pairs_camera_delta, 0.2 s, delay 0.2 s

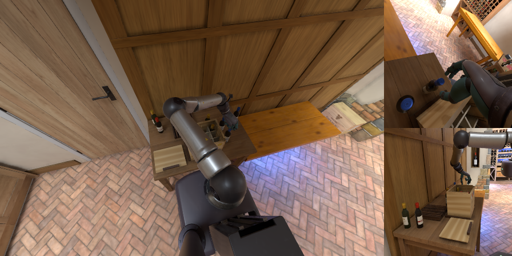R 269 -17 937, 2 52 85, 76 54 -35, 46, tips 15 16 124, 24 78 126, 6 77 126, -10 40 66, -22 39 59. Base. Camera 990, 0 -55 -84

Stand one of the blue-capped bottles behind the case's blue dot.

position x=+11 y=+7 z=+10 rotation rx=-1.6 ry=-0.8 rz=+1.2 grip=+1 thumb thumb_x=+0 thumb_y=-1 thumb_z=+0 index index_x=+0 index_y=-1 index_z=+0 middle middle_x=+0 middle_y=+0 middle_z=+0 ring ring_x=+0 ring_y=+0 ring_z=+0 little little_x=+0 little_y=+0 little_z=+0 | base forward=+0 left=+0 turn_left=+0.0
